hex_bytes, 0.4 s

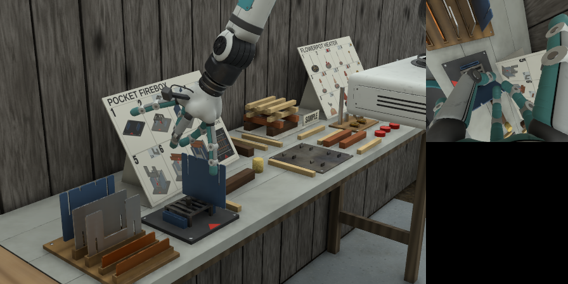R -82 395 1174, -50 85 19, 34 -2 94, 17, tips 0 -17 146, 111 -36 131, 10 14 147, -10 13 147, -109 -36 132. Base. Camera 596, 0 32 95, 100 1 0

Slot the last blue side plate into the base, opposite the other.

9396688AC9837A2537E348008008008127F77ED8008008008008008007F67F47F3800800800
